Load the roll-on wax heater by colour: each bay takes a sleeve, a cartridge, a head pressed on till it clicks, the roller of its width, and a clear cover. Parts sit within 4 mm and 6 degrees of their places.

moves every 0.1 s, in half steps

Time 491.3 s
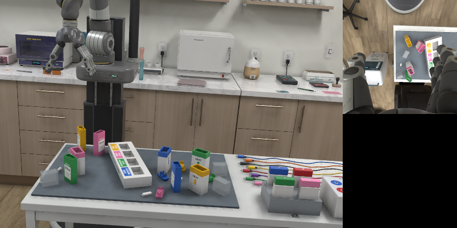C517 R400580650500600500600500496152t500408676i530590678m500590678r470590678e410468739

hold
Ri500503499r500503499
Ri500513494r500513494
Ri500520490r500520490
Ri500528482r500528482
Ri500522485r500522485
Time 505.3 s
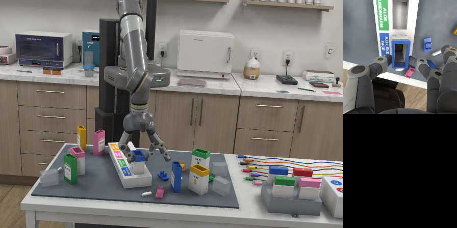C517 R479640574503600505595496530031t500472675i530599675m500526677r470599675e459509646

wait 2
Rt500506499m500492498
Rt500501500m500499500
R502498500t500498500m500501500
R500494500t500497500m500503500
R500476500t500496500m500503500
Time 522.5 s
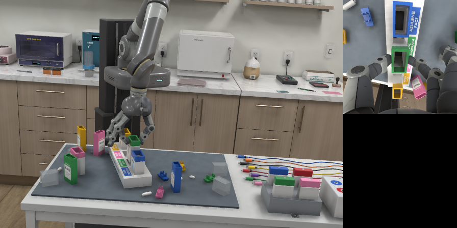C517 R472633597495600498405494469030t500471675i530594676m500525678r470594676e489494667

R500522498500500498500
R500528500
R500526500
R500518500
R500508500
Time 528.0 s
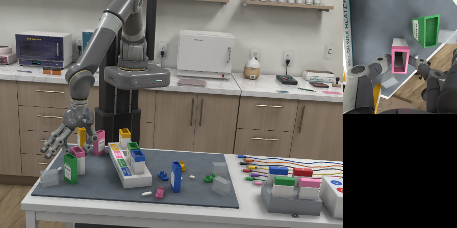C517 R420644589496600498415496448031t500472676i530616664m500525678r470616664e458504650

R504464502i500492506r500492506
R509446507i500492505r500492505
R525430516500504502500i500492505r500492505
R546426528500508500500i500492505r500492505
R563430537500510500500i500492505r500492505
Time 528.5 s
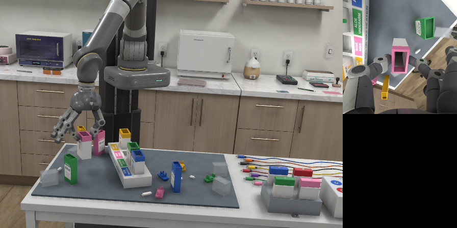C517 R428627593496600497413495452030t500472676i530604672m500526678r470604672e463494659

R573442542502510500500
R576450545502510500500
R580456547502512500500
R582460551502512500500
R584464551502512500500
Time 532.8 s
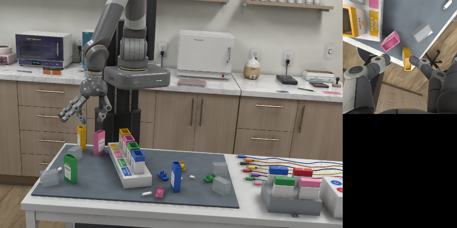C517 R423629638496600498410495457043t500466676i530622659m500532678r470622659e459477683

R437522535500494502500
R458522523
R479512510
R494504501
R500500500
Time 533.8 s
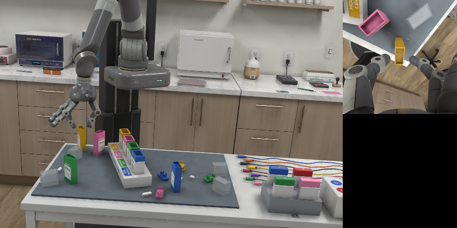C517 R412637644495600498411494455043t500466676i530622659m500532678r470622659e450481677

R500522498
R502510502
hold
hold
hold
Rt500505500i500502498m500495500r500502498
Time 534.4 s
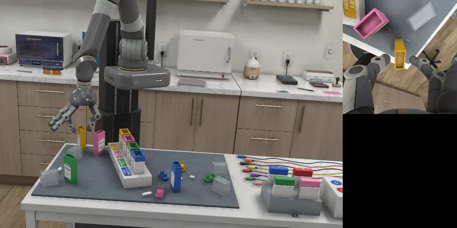C517 R412641644495600497411494455043t500466676i530622659m500532678r470622659e448483674

hold
Rt500505500m500495500
Rt500505500i500503497m500495500r500503497
Rt500505500m500495500
Rt500505500m500495500
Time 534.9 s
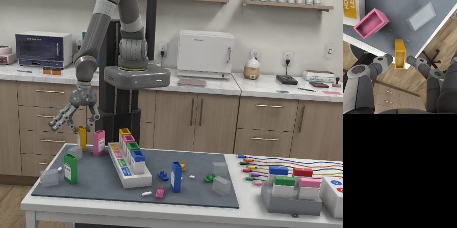C517 R412641644495600497411494455029t500472676i530621660m500525678r470621660e448483674

Rt500505500m500495500
Rt500505500m500495500
Rt500505500m500495500
Rt500505498m500492497
Rt500517493i500501499m500474488r500501499
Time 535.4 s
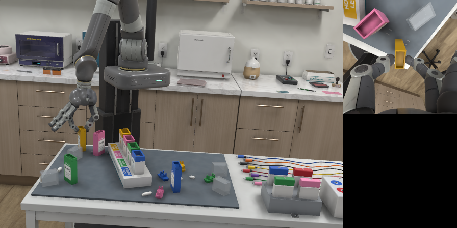C517 R412641644495600497411494455020t500477676i530621661m500521679r470621661e448483674

Rt500528486i500497502m500458476r500497502
R500494500t500531484i500494505m500454472r500494505
R500482500i500493505r500493505
R500462500i500495504r500495504
R500442500i500496503r500496503
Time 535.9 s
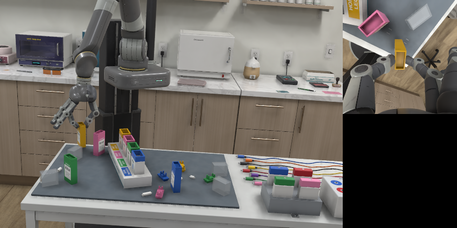C517 R412635644495600497411494455017t500479675i530611668m500519677r470611668e451480678

R504422498i500495503r500495503
R512406499i500497502r500497502
R531406495500502500500
R557420489502506500500i500497502r500497502
R580438485502508500500
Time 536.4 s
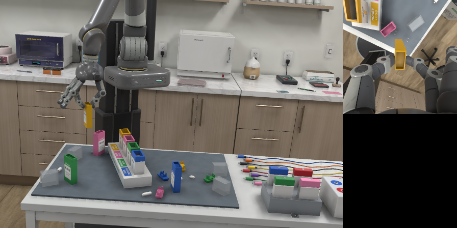C517 R422611642495600497410494457017t500479675i530607671m500519677r470607671e458471701

R594456482502508500500i500498501r500498501
R600470480502508500500
R602478479500510500500
R604488479500510498500i500498501m500454472r500498501
R602498483500508498500
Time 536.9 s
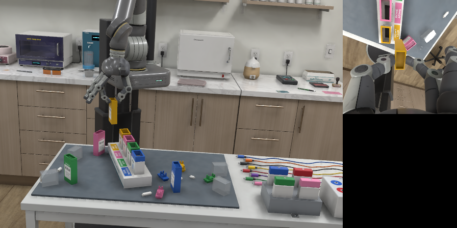C517 R447605637494600498407493465017t500479675i530605672m500519677r470605672e461469710

R584514485500508498500
R553532490i500497501r500497501
R525534494500502498500
R506516499i500497501r500497501
R500502500i500496502r500496502
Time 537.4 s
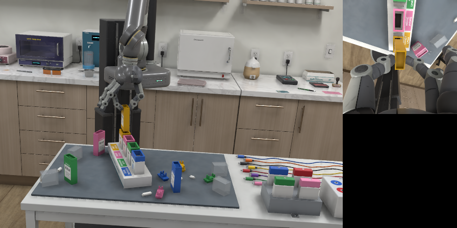C517 R460611634494600498405494469017t500479675i530600674m500519677r470600674e467470703

Ri500495502r500495502
hold
R500504500
R502514500498500502500
R502530500
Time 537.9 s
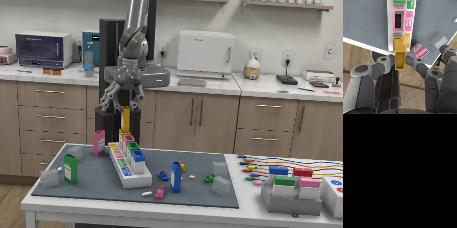C517 R460612634494600498405494469017t500479675i530595676m500519677r470595676e468471703

R500542500
R500554500
R500568502
R500572502
R500568502
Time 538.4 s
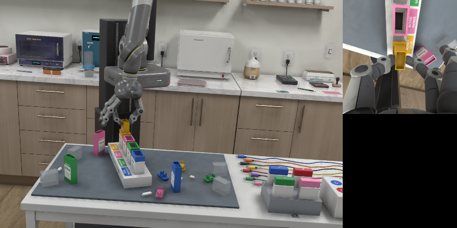C517 R460629634493600497405493469017t500480674i530595676m500520677r470595676e474476690

R498554502
R498538502
R500524502
R500516502
hold
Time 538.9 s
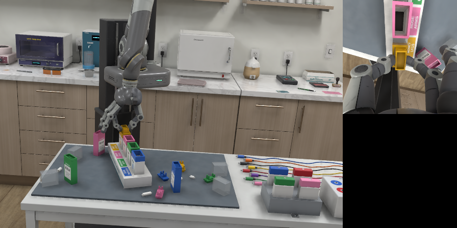C517 R460634634494600497405493469016t500480674i530595676m500520677r470595676e475479683

hold
R500508502t500515494m500474489
R500502502t500499500m500499500
R500500502t500499500m500501500
R500500502t500498500m500502500
R500498500t500497500m500503500
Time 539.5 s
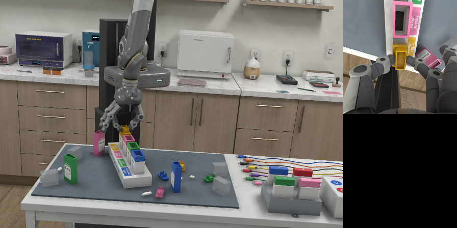C517 R460633634494600497405493469022t500478674i530595676m500523678r470595676e475479684

R498494500t500492501i500508496m500507500r500508496
R498478500500500502500t500490501i500516491m500507500r500516491
R496462502500504502500t500493501i500517490m500505500r500517490
R486448501500514500500i500516490r500516490
R470446499500524498500t500498501i500513491r500513491
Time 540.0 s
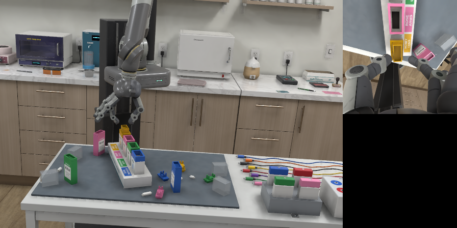C517 R459626634493600497404492474037t500469675i530612666m500530678r470612666e474475691

R454468498500536498500i500511492r500511492
R444496499502544500500i500508494r500508494
R440518499502548500500
R440530499500550500500e492516455
R438534501500548500500i500501499r500501499
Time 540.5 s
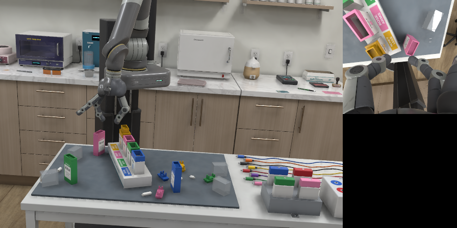C517 R442626634494600501402494520039t500468676i530623659m500530678r470623659e470476688

R440534501500546500500i500502498r500502498
R456532500500536500500
R470528499500524500500
R484516501500512500500
hold
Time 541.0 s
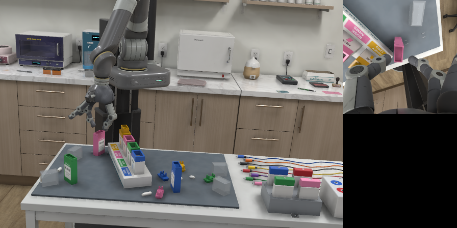C517 R433633634495600503410494544039t500468676i530623659m500530678r470623659e468481677

hold
hold
R500522500
R500542500
R500538498
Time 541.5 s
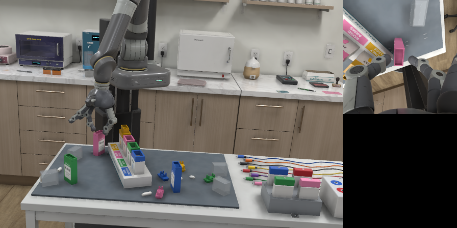C517 R433638635495600503410494543039t500468676i530623659m500530678r470623659e468484673

R502522500
R502510502
hold
hold
hold
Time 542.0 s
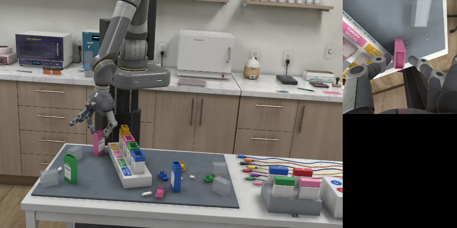C517 R433641635495600503410494543039t500468676i530623659m500530678r470623659e467485670

Rt500504500i500502498m500496500r500502498
Rt500505500m500495500
Rt500505500
Rt500505500m500495500
Rt500505500m500495500
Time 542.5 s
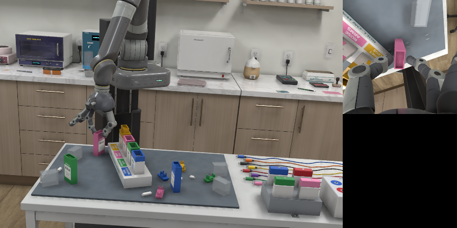C517 R433640635495600503410494543027t500474676i530622660m500524678r470622660e467485670

Rt500505500m500495500
Rt500505500m500495500
Rt500502500m500495500
Rt500506498i500502498m500491497r500502498
Rt500518492i500499501m500473487r500499501
Rt500529486i500496504m500458476r500496504
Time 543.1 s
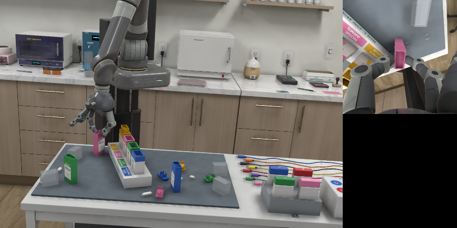C517 R433641635495600503410494543018t500478675i530620661m500519677r470620661e467485670

Rt500531484i500493506m500455473r500493506
R500496500t500531484i500491507m500455473r500491507
R500488500i500492506r500492506
R500476500t500530485i500494504r500494504
R500458500i500496503r500496503
